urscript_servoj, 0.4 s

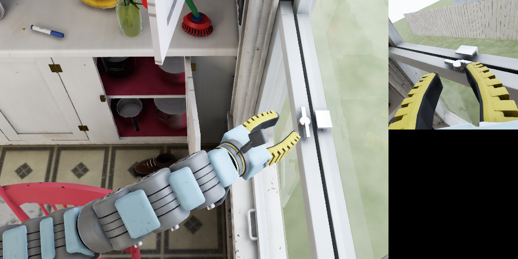R joints -81 32 36 9 28 -20 -29, 833 441 1416, 76 59 -27, 61 -79 0, 37. Torso joints 375. Base. Camera 656 37 2124, 1 50 -87, 100 -2 0
servoj([-1.4216, 0.5655, 0.6217, 0.1519, 0.4809, -0.3527, -0.5083])
rq_move(151)
set_torso([0.375])
set_base([0.000, 0.000, 0.0000])

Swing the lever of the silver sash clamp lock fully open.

servoj([-1.3247, 0.4468, 0.6356, 0.2748, 0.6079, -0.4241, -0.1116])
rq_move(1)
set_base([0.000, 0.000, -0.0001])
